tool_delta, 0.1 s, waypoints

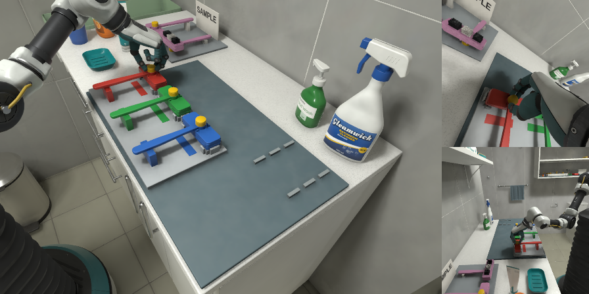R -184 405 711, 0 100 0, 93 0 38, 16, tips 15 32 123, 23 63 125, 5 63 125, -10 40 63, -21 39 57. Base. Camera 485, 3 71 70, 100 -4 0

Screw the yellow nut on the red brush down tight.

R500500504500500502485t504531486i498483494m500484493r500500496l500501497 B501500500
